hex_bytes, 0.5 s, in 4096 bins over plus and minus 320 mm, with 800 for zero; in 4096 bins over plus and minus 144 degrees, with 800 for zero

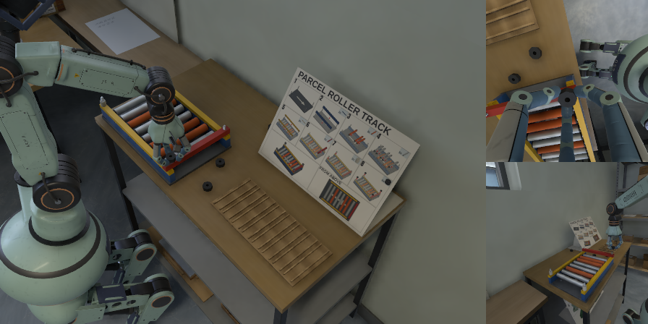R -204 984 895, 1 100 -1, -100 1 8, 24, tips 0 -20 146, 17 10 146, -17 10 145. Base. Camera 1108, 0 75 66, 100 0 0

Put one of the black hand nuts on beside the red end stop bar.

7BB85983C8057FE75BEFA800800800800800800800800800800800800
